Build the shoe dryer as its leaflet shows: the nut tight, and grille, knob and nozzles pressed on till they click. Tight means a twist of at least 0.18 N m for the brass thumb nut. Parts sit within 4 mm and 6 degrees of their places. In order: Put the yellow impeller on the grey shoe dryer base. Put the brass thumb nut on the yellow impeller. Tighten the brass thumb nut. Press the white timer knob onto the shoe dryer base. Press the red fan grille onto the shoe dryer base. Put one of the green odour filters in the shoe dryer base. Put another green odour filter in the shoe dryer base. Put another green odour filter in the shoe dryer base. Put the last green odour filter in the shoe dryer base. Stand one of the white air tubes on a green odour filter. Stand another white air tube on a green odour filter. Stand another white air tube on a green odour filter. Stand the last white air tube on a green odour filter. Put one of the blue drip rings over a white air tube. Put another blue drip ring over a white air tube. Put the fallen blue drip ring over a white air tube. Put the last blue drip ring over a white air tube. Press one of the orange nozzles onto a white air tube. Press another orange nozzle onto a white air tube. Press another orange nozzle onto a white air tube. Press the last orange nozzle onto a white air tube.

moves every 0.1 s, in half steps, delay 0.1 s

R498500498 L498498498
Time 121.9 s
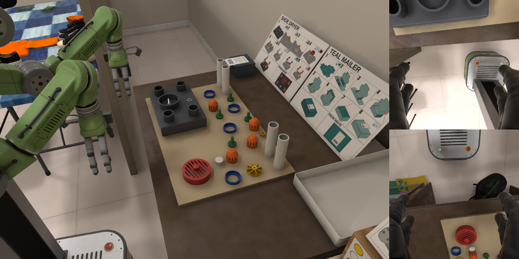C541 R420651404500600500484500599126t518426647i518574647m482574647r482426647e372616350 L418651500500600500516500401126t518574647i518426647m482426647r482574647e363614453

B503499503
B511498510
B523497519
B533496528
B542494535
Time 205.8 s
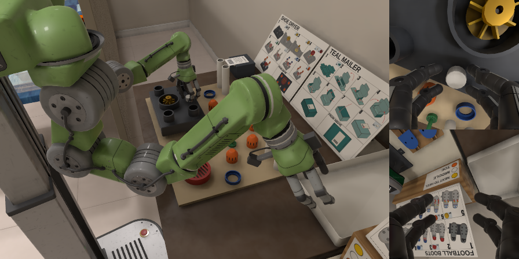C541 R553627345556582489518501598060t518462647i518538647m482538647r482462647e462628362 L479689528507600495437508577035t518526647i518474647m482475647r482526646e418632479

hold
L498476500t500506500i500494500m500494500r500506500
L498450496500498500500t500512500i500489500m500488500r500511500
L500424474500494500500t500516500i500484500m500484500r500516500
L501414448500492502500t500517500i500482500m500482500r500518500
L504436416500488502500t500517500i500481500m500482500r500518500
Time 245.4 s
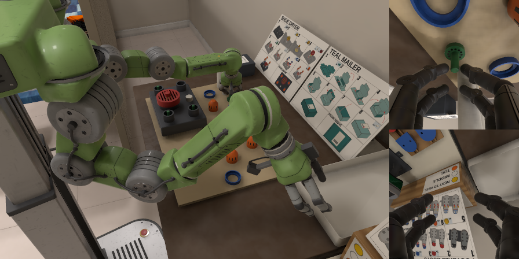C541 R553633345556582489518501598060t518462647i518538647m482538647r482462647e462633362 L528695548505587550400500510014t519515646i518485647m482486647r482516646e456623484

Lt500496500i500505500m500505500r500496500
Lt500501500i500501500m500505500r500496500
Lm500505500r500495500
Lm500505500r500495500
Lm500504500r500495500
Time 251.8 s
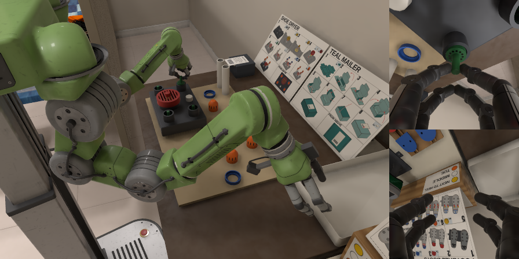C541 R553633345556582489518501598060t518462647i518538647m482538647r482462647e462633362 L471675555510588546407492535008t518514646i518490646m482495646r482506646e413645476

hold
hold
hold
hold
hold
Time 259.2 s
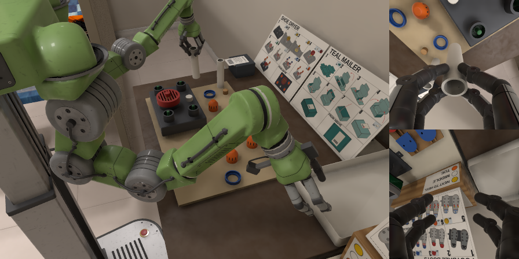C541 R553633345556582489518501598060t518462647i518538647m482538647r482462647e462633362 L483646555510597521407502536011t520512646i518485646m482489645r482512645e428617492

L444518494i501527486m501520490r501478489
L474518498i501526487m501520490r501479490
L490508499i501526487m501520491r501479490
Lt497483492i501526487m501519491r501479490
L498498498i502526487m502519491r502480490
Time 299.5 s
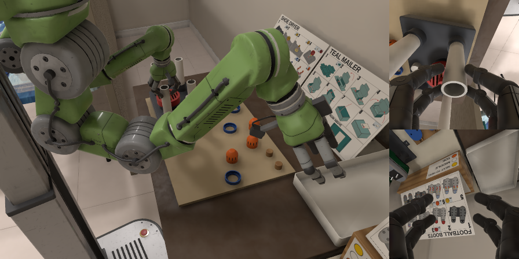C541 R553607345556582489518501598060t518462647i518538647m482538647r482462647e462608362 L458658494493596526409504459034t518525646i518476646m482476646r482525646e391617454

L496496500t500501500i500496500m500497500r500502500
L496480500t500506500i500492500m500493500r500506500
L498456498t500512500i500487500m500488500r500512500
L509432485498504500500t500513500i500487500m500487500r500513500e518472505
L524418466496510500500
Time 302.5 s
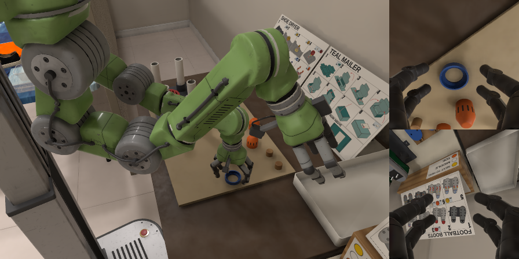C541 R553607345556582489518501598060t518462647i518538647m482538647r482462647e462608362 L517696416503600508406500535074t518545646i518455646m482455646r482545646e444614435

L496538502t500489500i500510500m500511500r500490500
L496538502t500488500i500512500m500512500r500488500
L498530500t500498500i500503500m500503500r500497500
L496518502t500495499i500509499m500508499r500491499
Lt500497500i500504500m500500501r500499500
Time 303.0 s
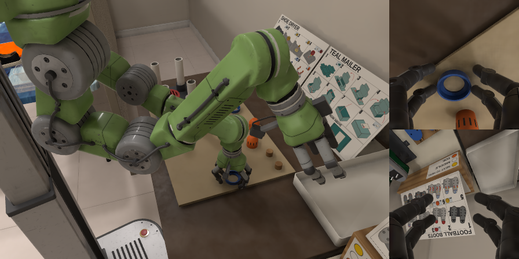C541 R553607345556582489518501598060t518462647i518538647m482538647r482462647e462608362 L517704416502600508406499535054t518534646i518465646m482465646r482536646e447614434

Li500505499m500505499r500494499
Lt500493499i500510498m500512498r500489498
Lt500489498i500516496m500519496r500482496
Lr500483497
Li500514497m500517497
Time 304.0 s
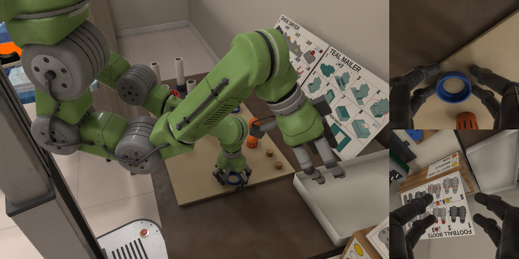C541 R553607345556582489518500598060t518462647i518538647m482538647r482462647e462608362 L517704416503600508406500535041t518529646i518472646m482465647r482535647e447614434

L498500500i500496501m500508499r500493500
Lt501503501m500508499r500492499
Li500496501m500508499r500491499
Lm500509499r500490499
Lr500489499
L496492502m500510498r500489498
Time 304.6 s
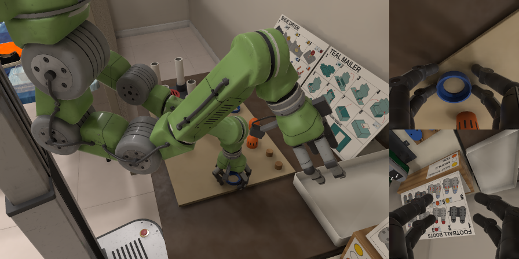C541 R553607345556582489518501598060t518462647i518538647m482538647r482462647e462608362 L517704416503600508406500535047t519532647i518469647m482466647r482535647e447614434

L496470504500498500500m500511498r500488498
L489444513500494500500t499499500i500500499
L472422536500488500500i500502499m500512497r500487497
L452412559500484500500t500498500m500513497
L441416574500480500500r500486497
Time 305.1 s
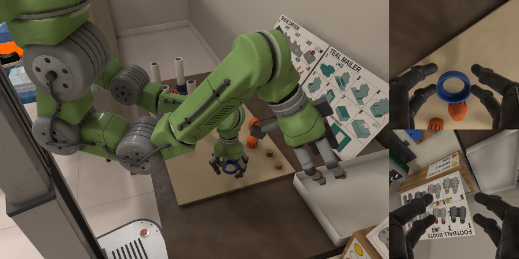C541 R553607345556582489518500598060t518462647i518538647m482538647r482462647e462608362 L513691421503600508404500529048t518532647i518468646m482466647r482534647e440616438

L435424582500476502500m500514497
L434432584502474502500m500515497r500485496
L434434584502472502500
L434436584502470504500m500516496r500484496
L434436586502470504500
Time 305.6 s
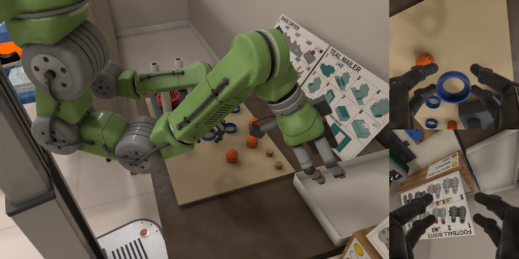C541 R553607345556582489518500598060t518462647i518538647m482538647r482462647e462608362 L496671443502600508400502506046t519531647i518469646m482466647r482534647e420617449

L434438586502470502500m500517496r500483496e450484523
L432436588502470502500
L432436588500472504500m500518496r500482496e457480515
Re500502500 L432436586500472504500m500519496e463482512
Re502504500 L432438588502474502500r500481496e467482510
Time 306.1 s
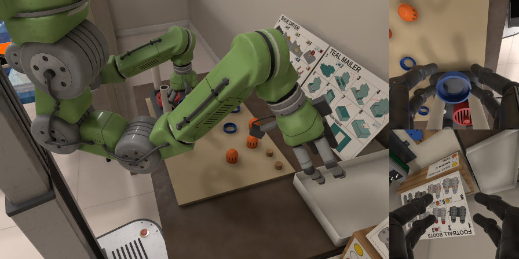C541 R553607345556582489518500598060t518462647i518538647m482538647r482462647e462608362 L478654466499600507402501479046t519531647i518469646m482466647r482534647e405612455

Re502504500 L432446588502476502500m500520496e470484506
L430466590502478504500
L437490580502482504500m500521496r500480496
L459516551502488502500
L480530523m500522495r500479495
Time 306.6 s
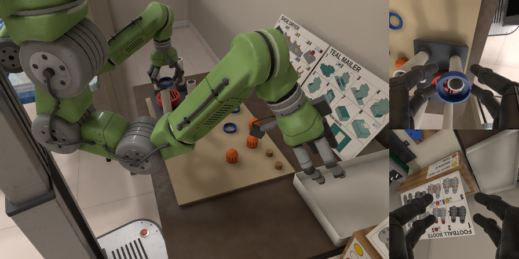C541 R553607345556582489518500598060t518462647i518538647m482538647r482462647e463608362 L461645488497600507408500460046t519531647i518469646m482466647r482534647e396609456

L493520508r500478495
Lm500522495
Lm500523495r500477495
L496498500500498500500m500523494
Lm500524494r500476494
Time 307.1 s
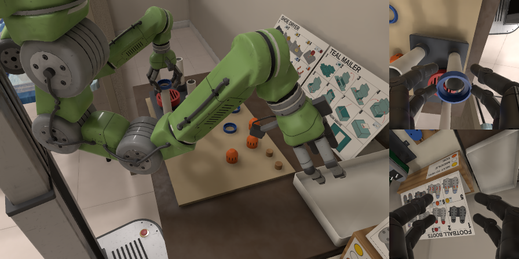C541 R553607345556582489518501598060t518462647i518538647m482538647r482462647e463608362 L460649490496600508409500459046t519531647i518469646m482466647r482534647e395612456

hold
L498500500m500525494r500475494
L498502498504500502500
L501504492516500507500m500525493
L501508488523500510500m500526493r500474493
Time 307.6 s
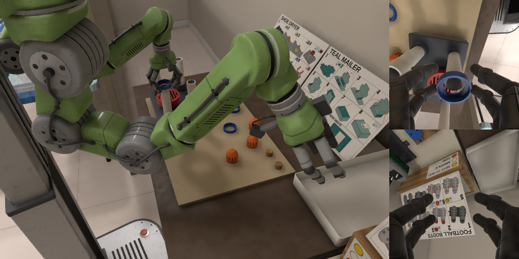C541 R553607345556582489518501598060t518462647i518538647m482538647r482462647e463608362 L460649490495599510409500458046t519531647i518469646m482466647r482534647e395612456

L499510492518500507500r500473493
L498510500m500527493
L498508504
L496506506m500528492r500472492
L496506504
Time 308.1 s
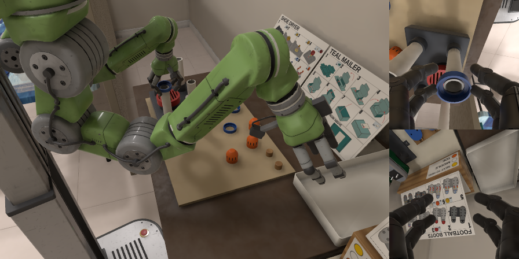C541 R553607345556582489518501598060t518462647i518538647m482538647r482462647e462608362 L460652489490597520409500458046t519531647i518469646m482466647r482534647e395614455

L496508500r500471492
Lm500529491
hold
L498500500r500470491
Lm500530491
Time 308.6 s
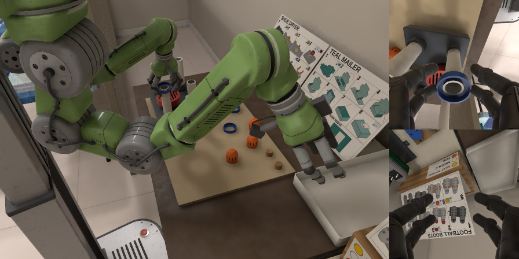C541 R553607345556582489518501598060t518462647i518538647m482538647r482462647e462608362 L460653489490597520409500458046t519531647i518469646m482467647r482534647e395615455

Lr500469491
L498510500504500500500
L498530500510500503500m500531490
L500548500514502505500r500468490
L498560498514502507500m500532490
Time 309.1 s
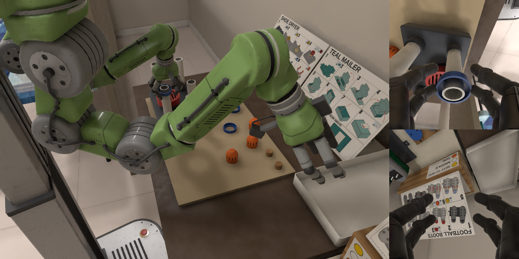C541 R553607345556582489518501598060t518462647i518538647m482538647r482462647e462608362 L460658490489596525409500458046t519531647i518469646m482467647r482533647e395617455

L498568498514500505500r500467490
L498574500514500505500
L498570500510500503500m500533489
L498560500r500466489
L496550502m500534489
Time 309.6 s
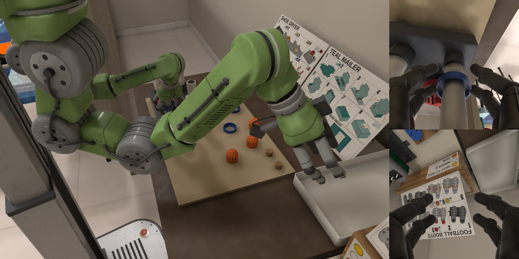C541 R553607345556582489518501598060t518462647i518538647m482538647r482462647e462608362 L460677490484592535409500458046t519531647i518469646m482467647r482533647e394626455

L496534502
L498520500m500534488
Lm500535488r500465488
hold
Lr500464488
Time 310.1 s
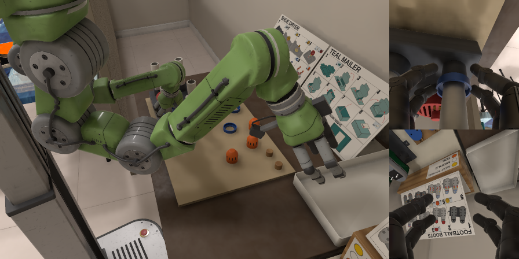C541 R553607345556582489518501598060t518462647i518538647m482538647r482462647e462608362 L460683490484592535409500459046t519531647i518469646m482467647r482533647e394628455

Lm500536487
Lt500506499i500495500m500531489r500469490
L498502500t500511499i500489500m500525492r500475492
Lt500511499i500489500m500522493r500478493
Lt500507500m500520494r500480494
Lm500518495r500482495
Lm500517495r500483496
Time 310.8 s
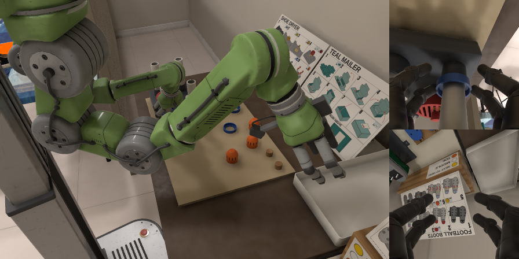C541 R553607345556582489518501598060t518462647i518538647m482538647r482462647e462608362 L460684490484592535409500459068t519542646i518458646m482466646r482534646e393628454

Lm500515496r500485496
Lm500513497r500487497
Lm500512498r500489498
Lm500510498r500491498
Lm500508499r500492499
Lm500506499r500494499
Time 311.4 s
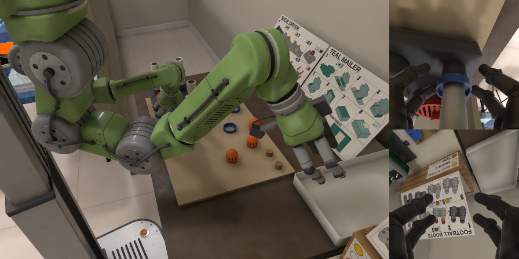C541 R553607345556582489518501598060t518462647i518538647m482538647r482462647e462608362 L460684490484592535409500459070t519544646i518457646m482466645r482534646e393628454

Lm500505500r500495500
Lm500503500r500497500
L498486500t500502500i500498500m500500501r500500501
L498460500m500498500r500502500
L498426500m500497500r500503500
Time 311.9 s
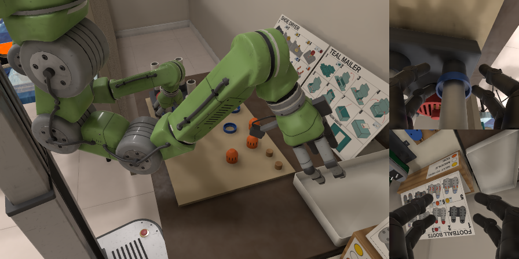C541 R553607345556582489518501598060t518462647i518538647m482538647r482462647e462608362 L459681490484592535409500459072t519544646i518456646m482464646r482536646e393628454

L496394500m500495500r500505500
L498374502m500493500r500507500
L502368502498502502500m500493500r500507500
L526382500496504502500
L566412496494508500500
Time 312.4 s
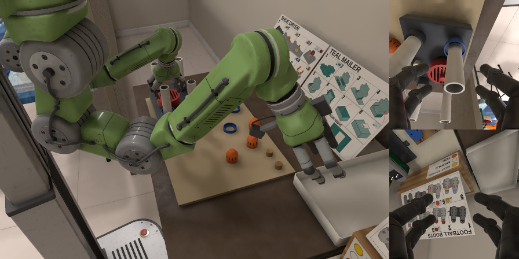C541 R553607345556582489518501598060t518462647i518538647m482538647r482462647e462608362 L461651490486593534408501460074t519545646i518455646m482457646r482543646e396616455

L601446493492514497500
L619480492490518495500
L625504490488520495500
L623518490486520495500
L617530490486522493500
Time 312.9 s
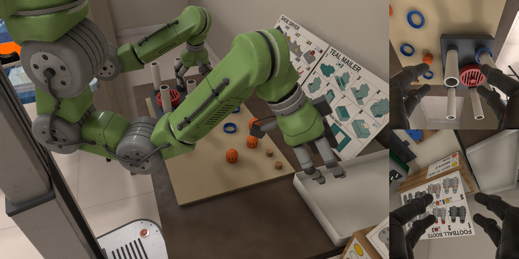C541 R553607345556582489518501598060t518462647i518538647m482538647r482462647e462608362 L490643488491596527404499473074t519545646i518455646m482455646r482545646e420606459

L611544491486524493500
L597566492486524493500
L574590495484524493500
L552610497486522495500
L534622500486522495500
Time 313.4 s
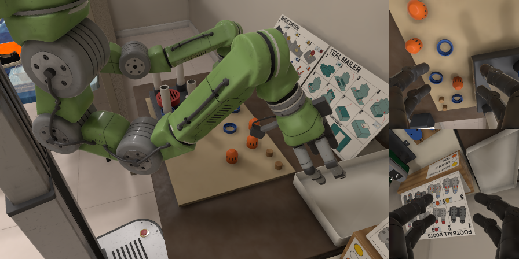C541 R553607345556582489518500598060t518462647i518538647m482538647r482462647e462608362 L517661485497599515400498494074t519545646i518455646m482455646r482545646e442608462

L518624501488520495500
Re502502500 L508622503490516495500e509516511
L504604502492512495500
L500576502496508496500
L498546500498506496500
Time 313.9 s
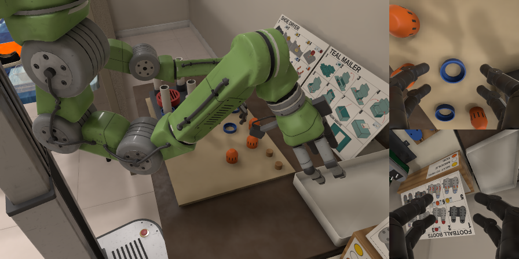C541 R553607345556582489518501598060t518462647i518538647m482538647r482462647e462608362 L521692485499600506400498508074t519545646i518455646m482455646r482545646e448612466

L496520500
hold
hold
L496520500t500497500i500503500m500503500r500497500
L498538500t500491500i500509500m500509500r500491500
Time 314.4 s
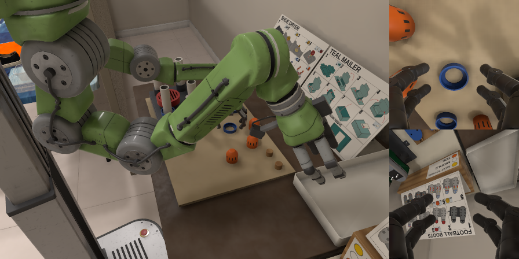C541 R553607345556582489518500598060t518462647i518538647m482538647r482462647e462608362 L522696485501600505401500510074t519545646i518455646m482455646r482545646e448613466

L498540500t500488500i500512500m500512500r500488500
L498530502t500496500i500503500m500503500r500497500
L498516500t500496500i500507500m500507500r500493500
Lt500492499i500512498m500513498r500487498
Lt500487498i500517497m500519497r500481497
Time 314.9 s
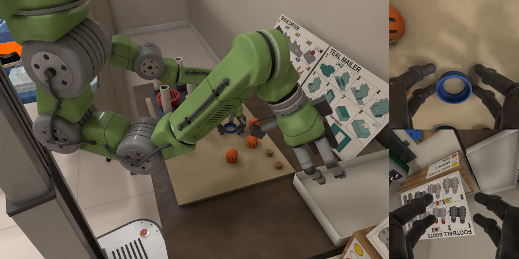C541 R553607345556582489518501598060t518462647i518538647m482538647r482462647e462608362 L522704485501600505401500510053t519535646i518466646m482465646r482535646e451612467

Li500515497
hold
Lt500507502i500490503m500504500r500497500
Lm500505500r500496500
Lr500495500
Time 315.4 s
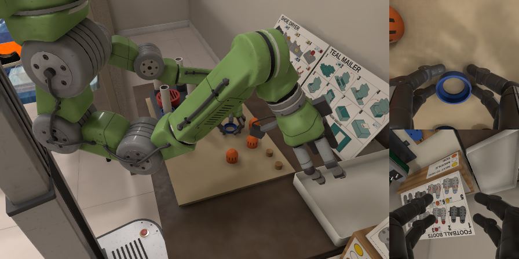C541 R553607345556582489518500598060t518462647i518538647m482538647r482462647e462608362 L522705485501600505401500510035t519527646i518476645m482465647r482535647e451612467

L496496502i500495501m500507500r500494500
L494476502i500495501r500493500
L490446503i500497500m500508499
L478410507i500499500m500509499r500492499
L463384512r500491499
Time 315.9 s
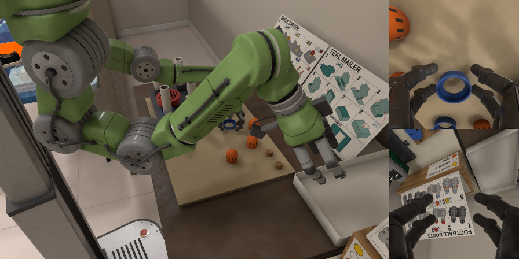C541 R553607345556582489518501598060t518462647i518538647m482538647r482462647e462608362 L520697485501600505401500510047t519531647i518468647m482465647r482535648e448614466

L457372515i500501500m500510499r500490498
L455370515r500489498
L453372517m500511498
L449376519m500512498r500488498
L438382522
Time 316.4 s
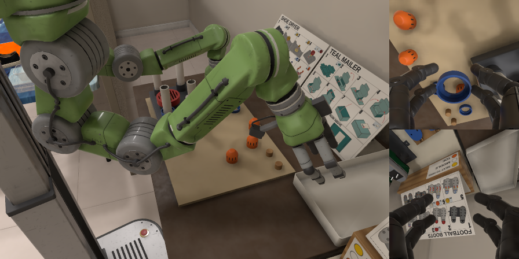C541 R553607345556582489518500598060t518462647i518538647m482538647r482462647e462608362 L508663489502600506401502510046t519531647i518469647m482466647r482534647e434612465

L424394527m500513497r500487497
L406436532m500514497
L400480534r500486497
L424512525m500515497
L459530515r500485497
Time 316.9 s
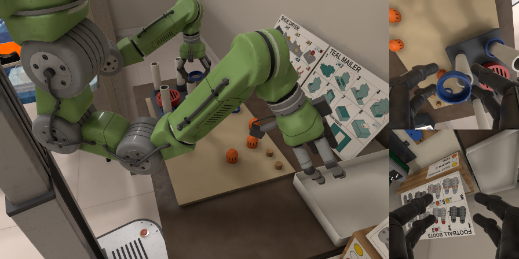C541 R553607345556582489518500598060t518462647i518538647m482538647r482462647e463608362 L486645496502600506401501510046t519531647i518469647m482466647r482534647e419606465

L486524507m500516496r500484496
hold
Lm500517496r500483496
hold
Lm500518496r500482496
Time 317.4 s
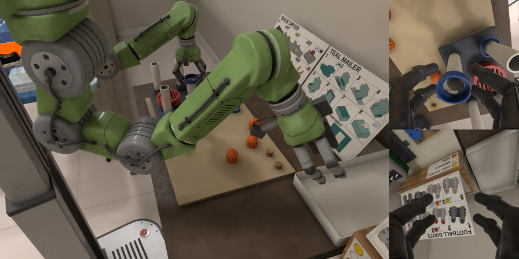C541 R553607345556582489518501598060t518462647i518538647m482538647r482462647e463608362 L483649498501600505401500510046t519531647i518469647m482466647r482534647e415609465

hold
Lm500519496r500481496
hold
L498500500m500520495r500480495
hold
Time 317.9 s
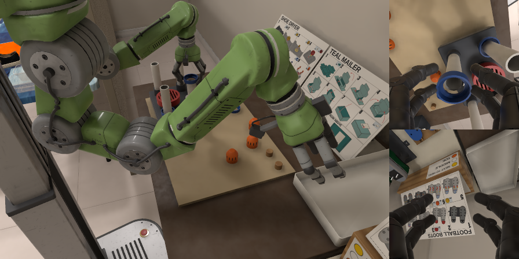C541 R553607345556582489518501598060t518462647i518538647m482538647r482462647e463608362 L483649498501600505401500510046t519531647i518469647m482466647r482534647e415609465

L496498500m500521495r500479495
Lr500478495
L496500496508500499500
L497504490520500497500m500522495r500477495
L497508488522500495500m500523494
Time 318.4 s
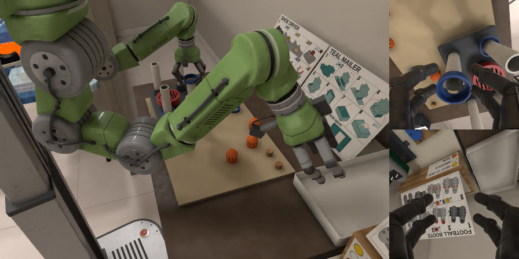C541 R553607345556582489518501598060t518462647i518538647m482538647r482462647e463608362 L483649497501600510401500510046t519531647i518469647m482466647r482534647e414609464

L496510494514500497500r500477494
L496510500506500498500r500476494
L498508504m500524494
L498506506r500475494
L498508504m500525493e504510502
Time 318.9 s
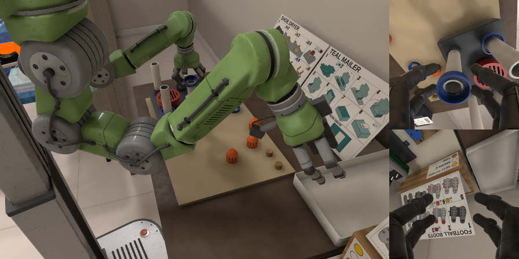C541 R553607345556582489518500598060t518462647i518538647m482538647r482462647e463608362 L483652497503598519401501510046t519531647i518469647m482466647r482534647e411614461

Re500498502 L498508500r500474493
Lm500526493
Lr500473493
Lm500527493
hold
L498510500504500500500m500528492r500472492
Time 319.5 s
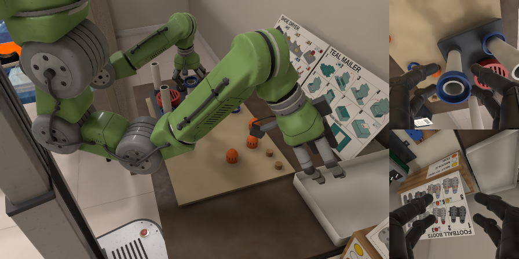C541 R553607345556582489518501598060t518462647i518538647m482538647r482462647e462608362 L483653497503598519401501510046t519531647i518469647m482466647r482534647e411615461

L498530500512500499500
L498550500518500499500r500471492
L498562498518500499500m500529492
L496570500518500497500r500470492
L498572500516500497500m500530491r500470491
